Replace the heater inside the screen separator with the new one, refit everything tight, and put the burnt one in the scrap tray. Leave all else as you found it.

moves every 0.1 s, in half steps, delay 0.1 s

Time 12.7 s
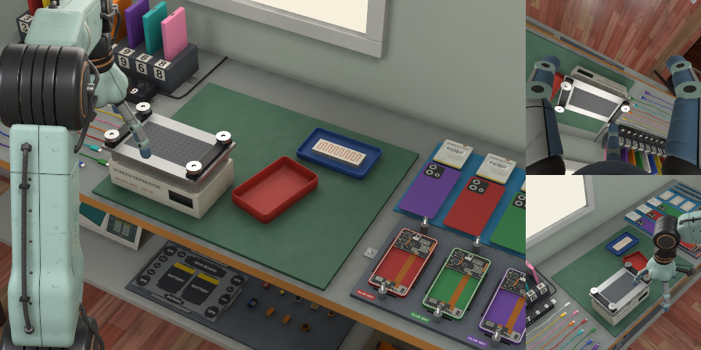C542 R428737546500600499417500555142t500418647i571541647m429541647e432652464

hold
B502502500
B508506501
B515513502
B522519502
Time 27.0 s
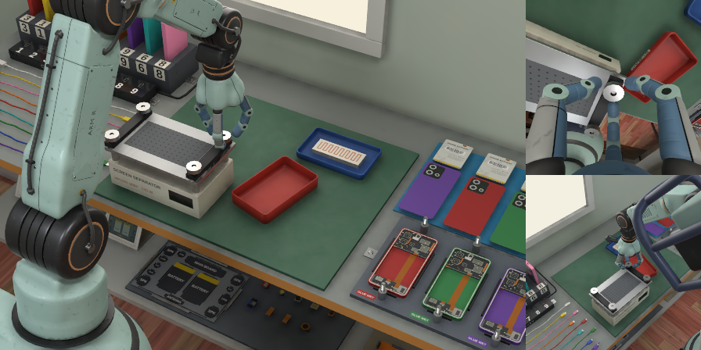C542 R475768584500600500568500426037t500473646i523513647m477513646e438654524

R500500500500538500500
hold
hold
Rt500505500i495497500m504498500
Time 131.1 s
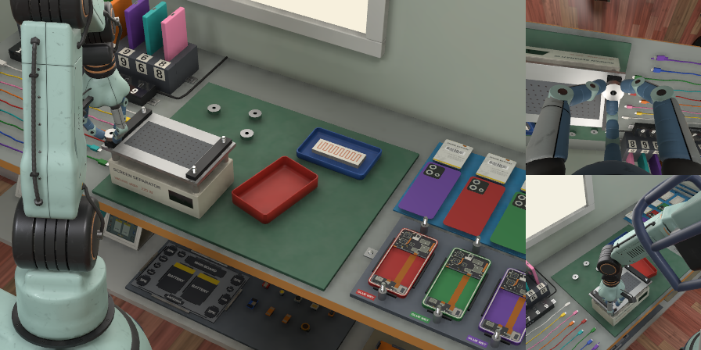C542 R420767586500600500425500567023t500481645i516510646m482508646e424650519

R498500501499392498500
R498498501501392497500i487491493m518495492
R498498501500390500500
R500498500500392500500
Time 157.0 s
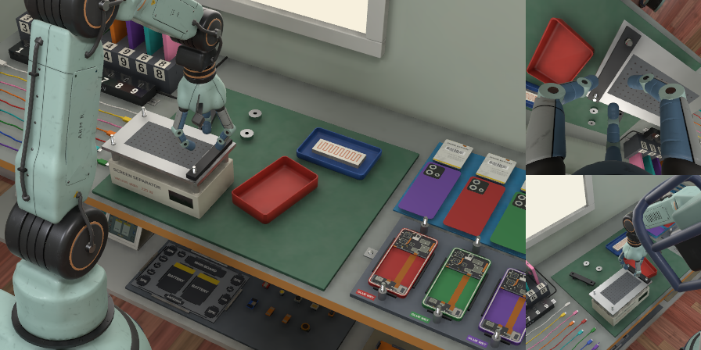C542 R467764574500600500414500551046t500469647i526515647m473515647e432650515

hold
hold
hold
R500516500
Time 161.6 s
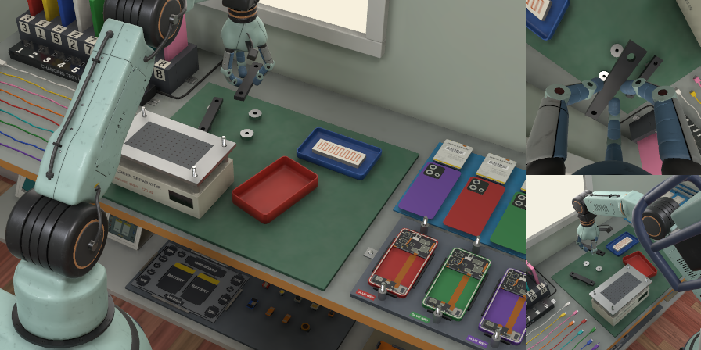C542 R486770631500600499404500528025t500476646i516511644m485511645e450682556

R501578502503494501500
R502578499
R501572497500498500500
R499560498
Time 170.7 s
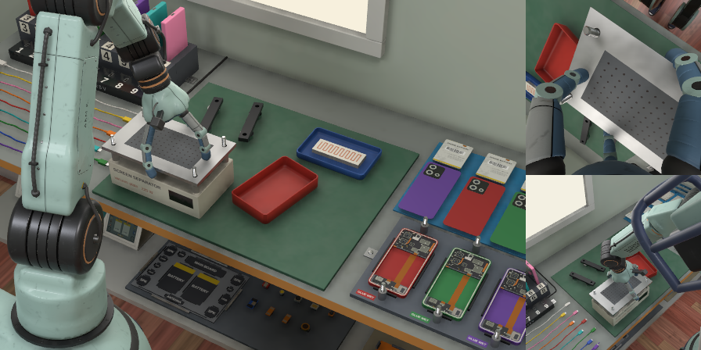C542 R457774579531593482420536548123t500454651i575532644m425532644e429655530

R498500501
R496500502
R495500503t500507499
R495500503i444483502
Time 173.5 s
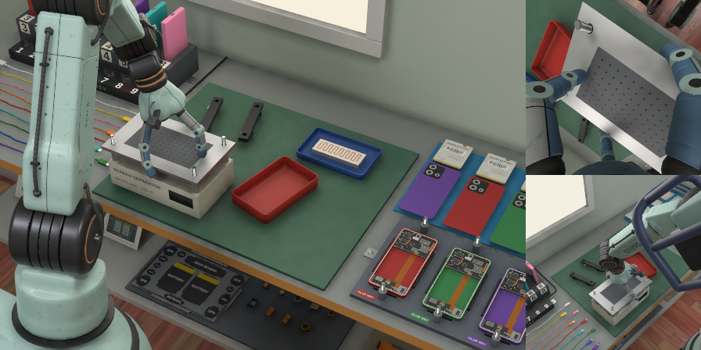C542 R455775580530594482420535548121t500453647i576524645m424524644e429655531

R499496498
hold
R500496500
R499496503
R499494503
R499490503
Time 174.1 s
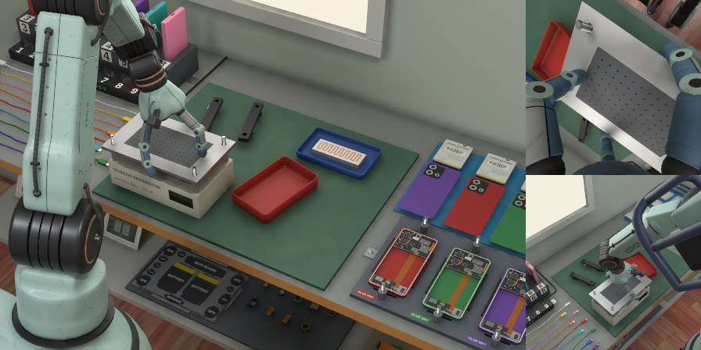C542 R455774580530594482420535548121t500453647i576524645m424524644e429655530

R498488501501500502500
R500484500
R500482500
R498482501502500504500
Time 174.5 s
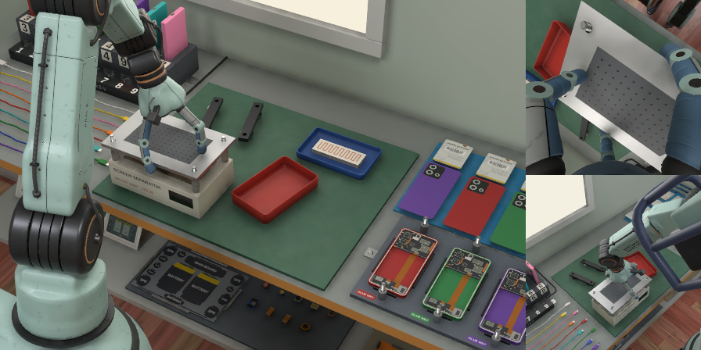C542 R455772581530594482419535548122t500452647i576524645m424524644e428654529

R498486501
R500490500
hold
hold
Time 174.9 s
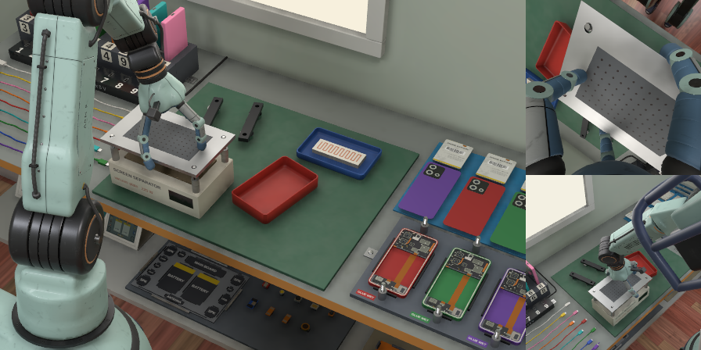C542 R455770581529594483419534548122t500452647i576524645m424524644e428654528

hold
hold
hold
R500500500
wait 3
R499492498
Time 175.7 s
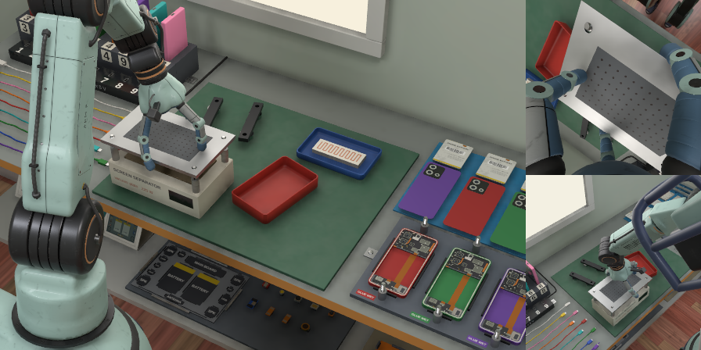C542 R455770581529594483419534548122t500452647i576524645m424524644e428654528

R499488498502500504500
R501486497504500503500
R502486499
R500486500
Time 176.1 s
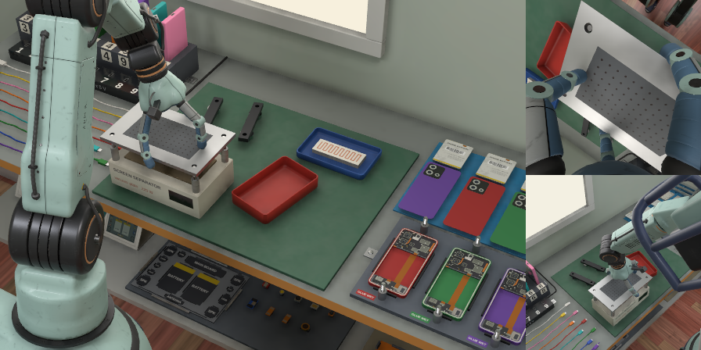C542 R455768580529594484419533548122t500452647i576524645m424524644e428653526

R500486500501500502500
R500486500
R499486498
hold
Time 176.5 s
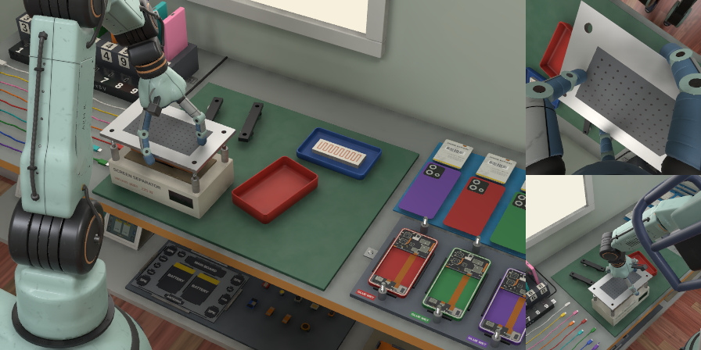C542 R455766580528595484419532548122t500452647i576524645m424524644e428652524

R498494501
hold
hold
R500484500
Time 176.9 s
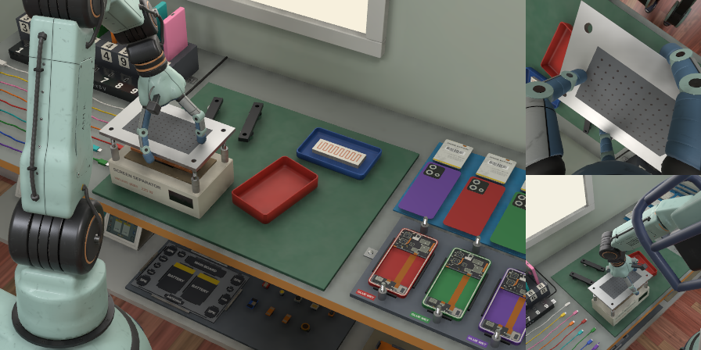C542 R455766580528595484419533548122t500452647i576524645m424524644e428652524

R502470504
R510464518
R520468532501498502500
R531480552501496502500
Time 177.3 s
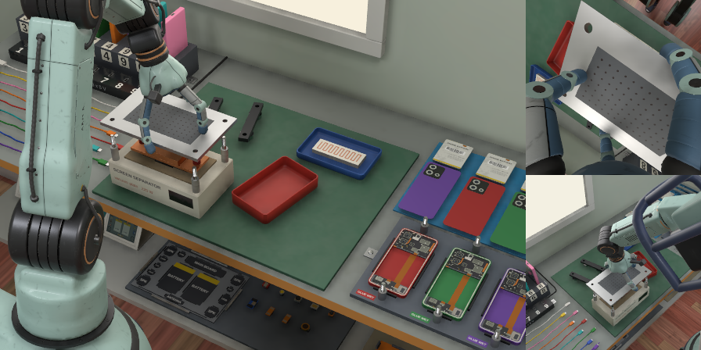C542 R457759584528595484418532548122t500452647i576524645m424524644e428652523

R536492565500496500500
R539496572500494500500
R543498574503492501500
R543498574503492501500
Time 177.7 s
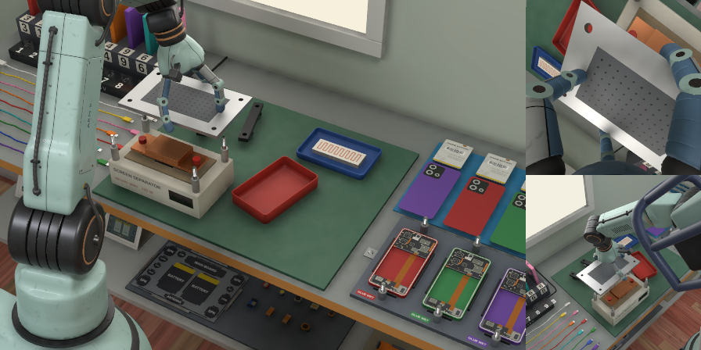C542 R466759600528595485416532544122t500452647i576524645m424524644e432658535

R543498574503490501500
R544496576502488499500
R544496576502486499500
R540498574503484501500
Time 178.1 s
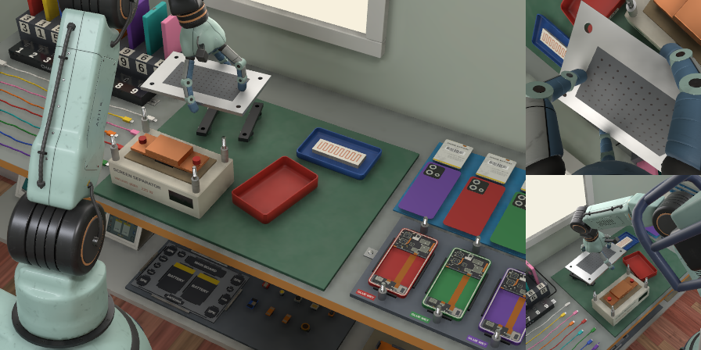C542 R476759617530595487413532537122t500452647i576524645m424524644e436668547

R538504570503486501500
R534522559502488499500
R528544546502488499500
R513558525502490499500
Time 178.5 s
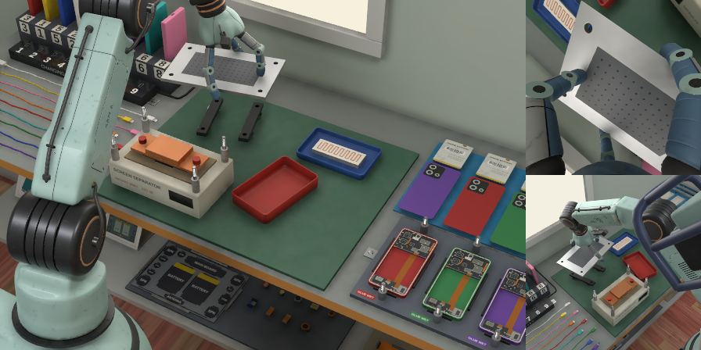C542 R484764630531595490410532528122t500452647i576524645m424524644e440679557

R502566508503492501500
R498568501503492501500
R499568498501494502500
R499564498501496502500
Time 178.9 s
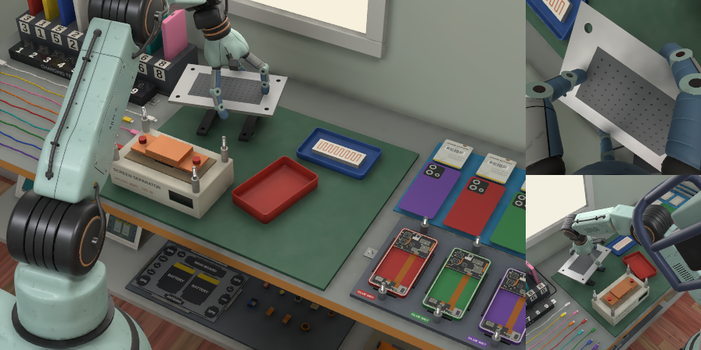C542 R484780631531595493408532523122t500452647i576524645m424524644e442684561

R499562498
R499548498
R499532498
R497520499
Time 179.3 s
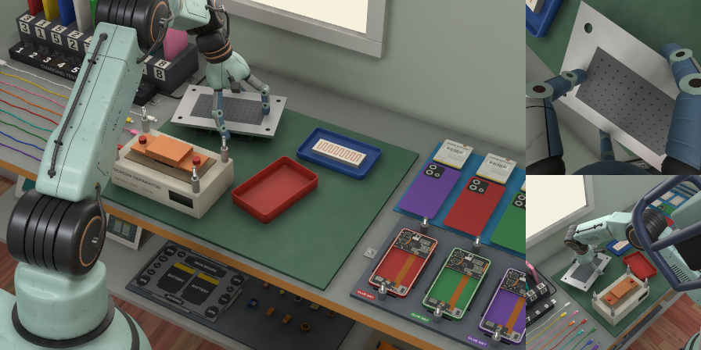C542 R484791631531595493408532522122t500452647i576524645m424524644e443689564

R497514499
hold
hold
Rt500500498
hold
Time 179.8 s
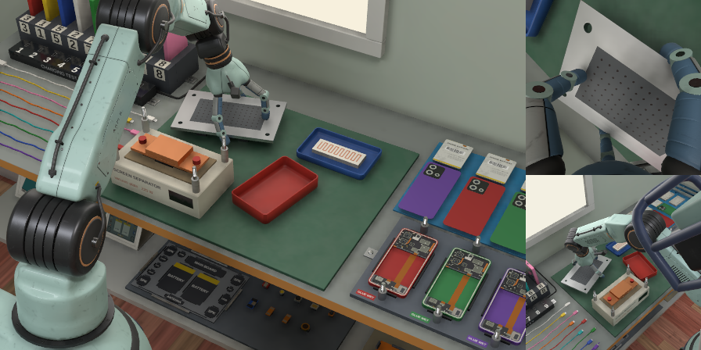C542 R484793631531595493408532522122t500452646i576523644m424524644e443690565

R502504499500500500500i481496505m519495505
Rt500500501i494499502m506498502
R502502499t500499502i501501500m499501500
Rt500496502i502502500m498502500
Rt500494502i503503501m497503501
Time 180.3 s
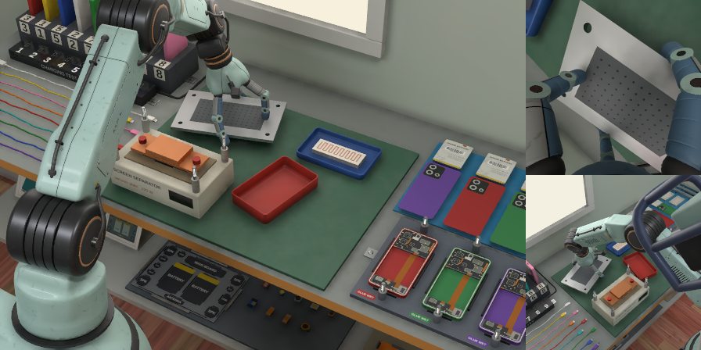C542 R484793631531595493408532522125t500452646i578524644m422524644e443690565

Rt500472501i509514495m490512494
Rt500454489i515525486m484523486
Rt500457486i515525483m487527484
Rt500477490i504514492m498515494
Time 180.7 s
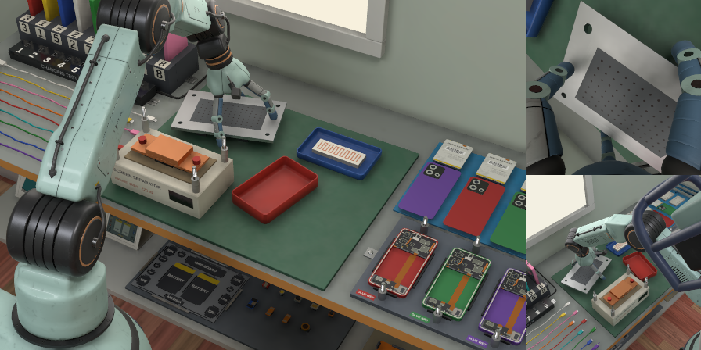C542 R484794631531595493408532522142t500417644i589542637m411540637e443690565

Rt500495498i494503502m507503503
Ri492499505m507498505
Rm506498504
hold
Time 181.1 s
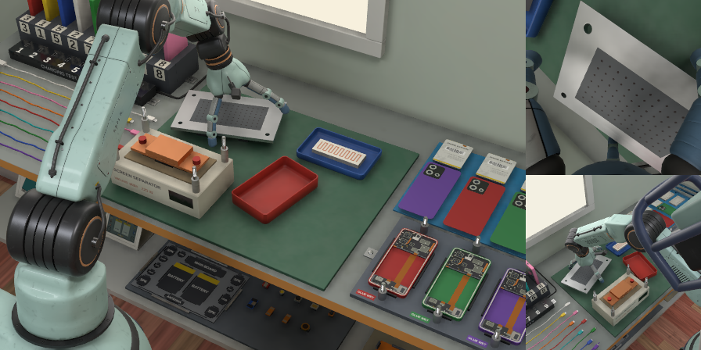C542 R484794631531595493408532522142t500404638i586549636m414549636e443690565

R502500499
hold
R504500498
R504500500
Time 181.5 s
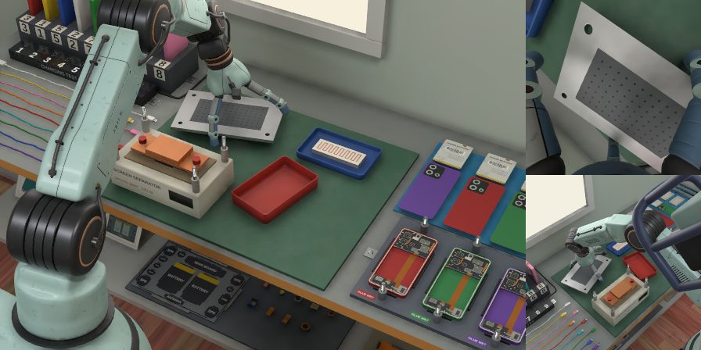C542 R485794631531595493408532522142t500404638i583548638m417548637e443690565

R504500500
R504500500
R504500498
R504500498
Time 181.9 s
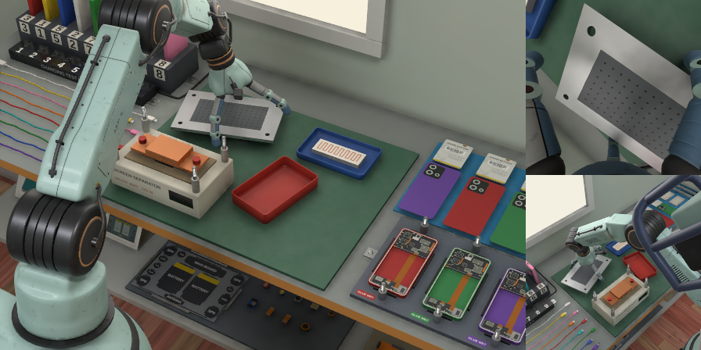C542 R486794631531595493408532522142t500404638i583548638m417548637e444690565

R504500500
R504500500
hold
hold
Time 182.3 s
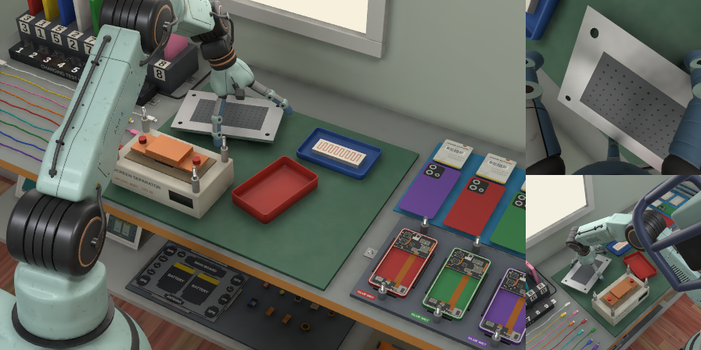C542 R487794630531595493408532522142t500404638i583548638m417548637e444690564

hold
R500488500
R500474500
R500460500
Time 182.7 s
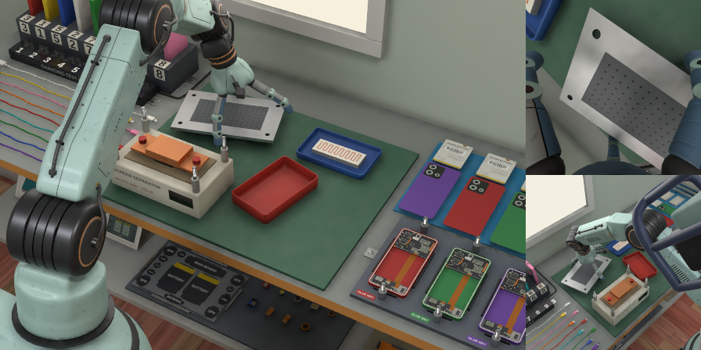C542 R487791630531595493408532522142t500404638i583548638m417548637e444689564

R500454500
R500458500
R500468500
R500484500
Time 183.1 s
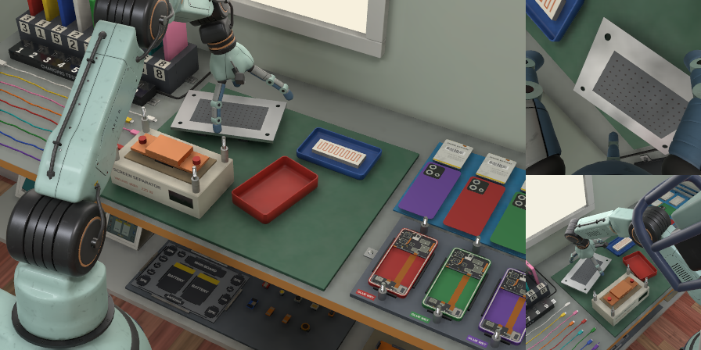C542 R487782630531595493408532522142t500404638i583548638m417548637e443685561

hold
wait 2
Rt500502501i498499502m502499502
Rt500506504i494497505m506497505
Rt500511507i490495507m510494507
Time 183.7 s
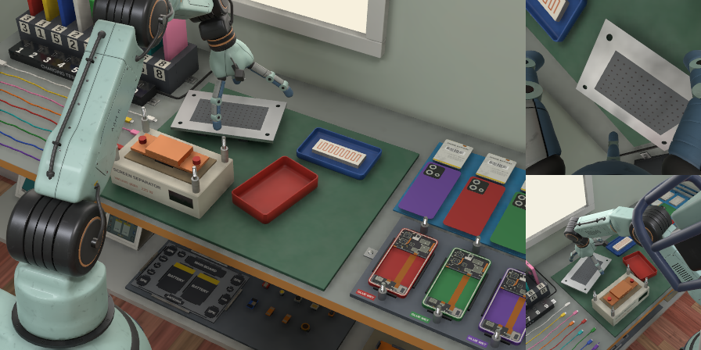C542 R487782630531595493408532522142t500406639i582547639m418547639e443685561

Rt500511507i489494507m511494507
Rt500508505m508495505
hold
hold
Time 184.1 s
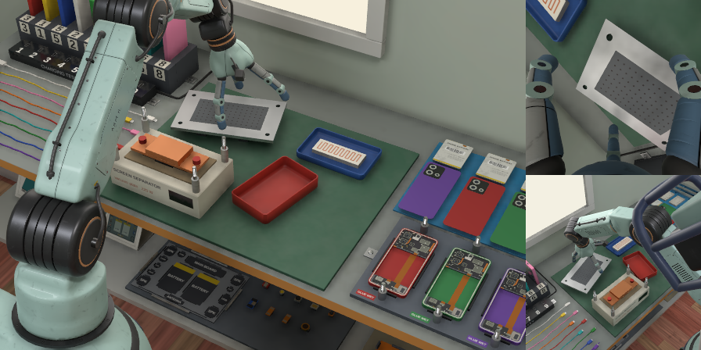C542 R487782630531595493408532522142t500417646i572542646m429541646e443685561

hold
R500482500t500506500i493496501m506496501
R498466496t500512500i488493501m511493501
R495464491m511494500
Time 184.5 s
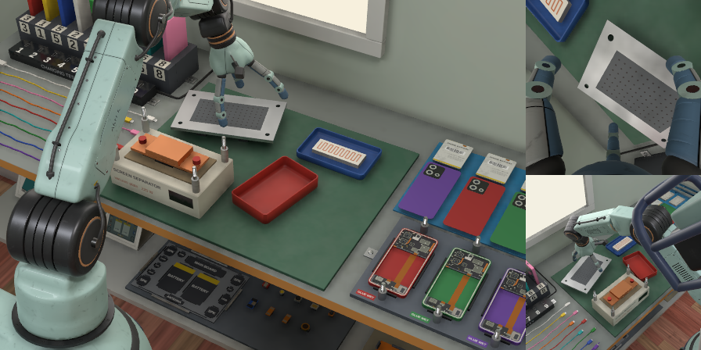C542 R486778630531595493408532522136t500424647i565538647m434538647e443683560

R493470488501500502500t500509500i491494500m509495500
R493474483502500504500t500506500i491495500m509495500
R491478480500502504500t500506500i491495500m510494500
R489478476500504504500t500506500i491495500m510495500
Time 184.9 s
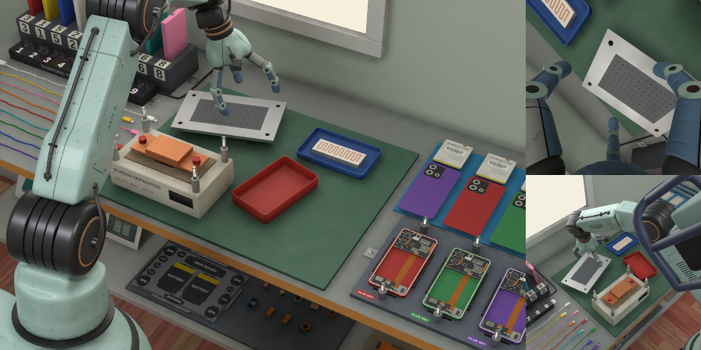C542 R485772626529595494407530523111t500434647i554531647m446531647e442677556

R488476474502504504500t500507500i491495500m509495500
R488476470503504505500t500508500i491495500m510494500
R488476470502504508500t500508500i490494500m510494500
R487478468502504508500t500508499i490494497m510494496
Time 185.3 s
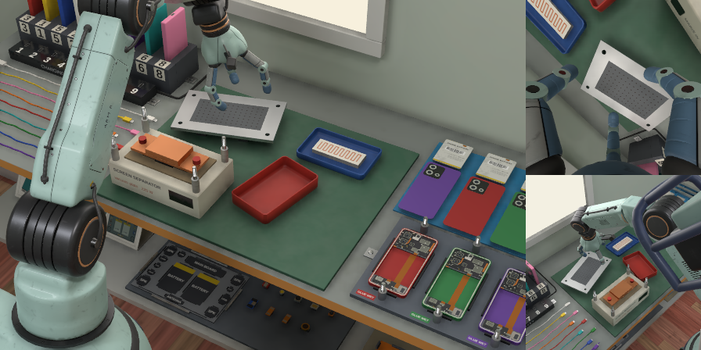C542 R482767620525597495407526526088t500443647i543525647m458524647e440671549

R487480468502504508500t500508499i490494493m510494491
R486482467502506508500t500508500i490494489m510494488
R483486466502508508500t500510498i490494488m510494489
R483488464502508508500t500512493i490494492m510494493
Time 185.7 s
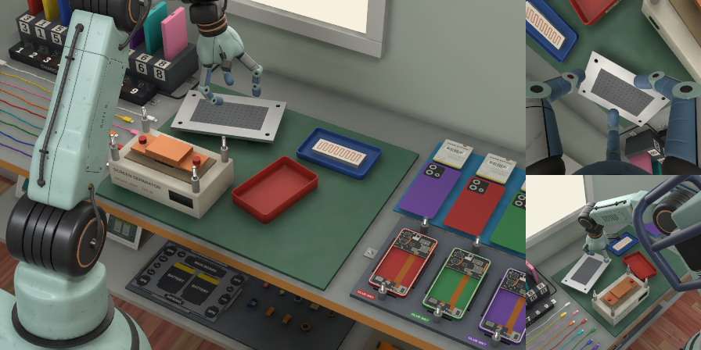C542 R478763613520598496407520531061t500453646i530517637m471517636e439665542

R485490465502508508500t500512490i490495496m510495497
R484494463503508510500t500512488i492495499m505497499
R484496463503508510500t500511492i495497499m505497500
R484498463502508508500t500509496i497498500
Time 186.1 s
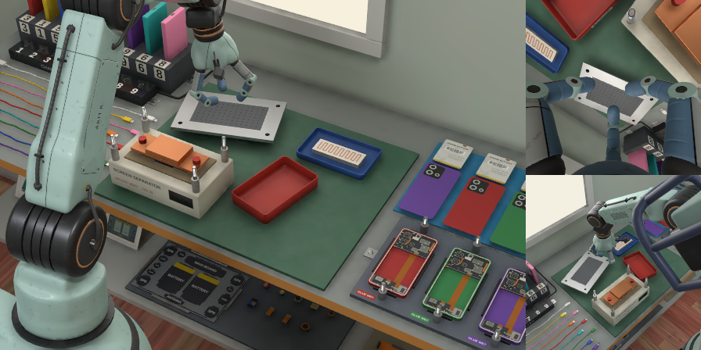C542 R475762605513599497408513537036t500469634i520512633m479512633e438660535

R484502463502510508500t500507499m502499500
R483502461502510508500t500505500
R483502461502508508500t500502501
R484502463502506508500t500503500
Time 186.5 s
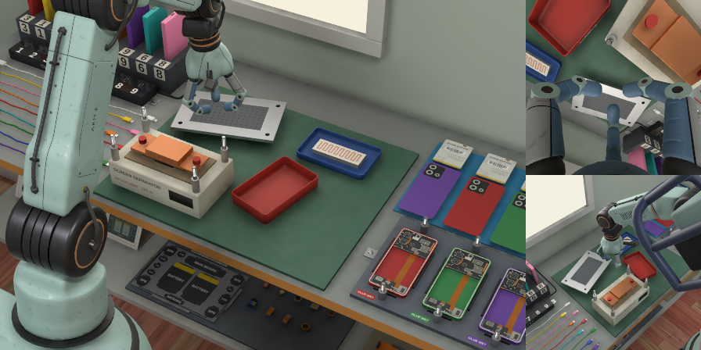C542 R471762596507600499410507543029t500476633i519511633m481511633e436656529

R483502464499506507500
R483502464501506506500
R484502463501506506500
R484502463500506504500
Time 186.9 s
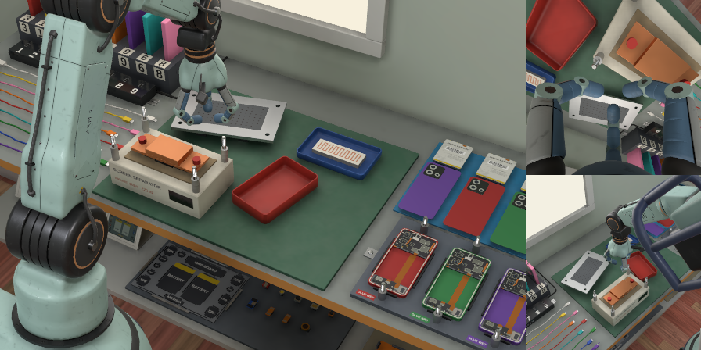C542 R467763588502600500412502548028t500478633i519511633m481511633e434653523

R483502466499504503500
R485502469499504503500
R488502474
R490502478
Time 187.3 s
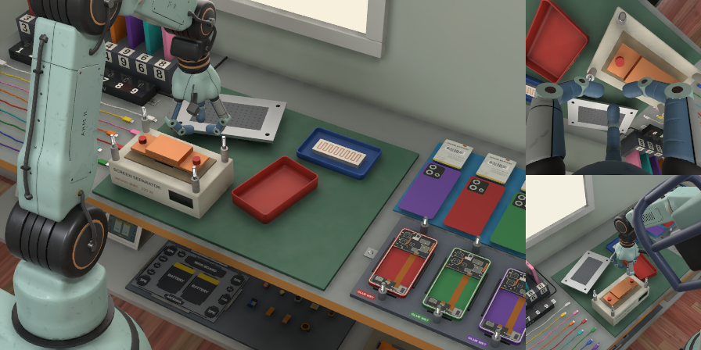C542 R464763581501600500413501550028t500478633i519511633m481511633e432651518

R490504478500502500500
R491510480
R494516485
R495526491
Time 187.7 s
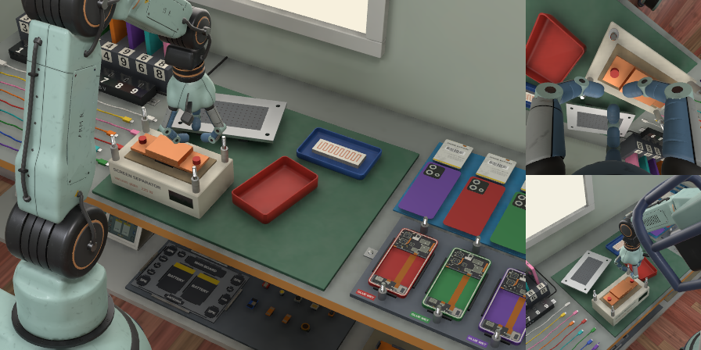C542 R462765577501600500414501551028t500478633i519511633m481511633e431650516

R498534496
R499524498
hold
hold
